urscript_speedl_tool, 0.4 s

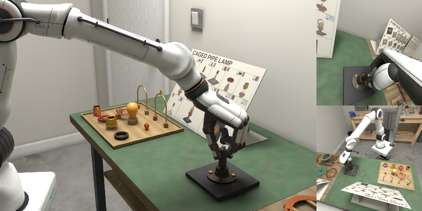R 176 459 862, 0 100 1, 99 1 -12, 3, tips 13 49 176, 27 83 179, 9 63 99, -14 59 89, -31 58 80. Camera 554, 0 35 94, 100 1 0

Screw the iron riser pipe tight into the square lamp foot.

speedl(in_tool([-0.002, 0.000, 0.000, 0.00, 0.00, 0.00]), a=5)
rq_move(238)
set_thumb([-0.006, -0.043, 0.006])
set_index([-0.008, 0.044, 0.009])
set_middle([0.000, 0.000, 0.000])
set_ring([0.000, 0.000, 0.000])
set_little([0.000, 0.000, 0.000])
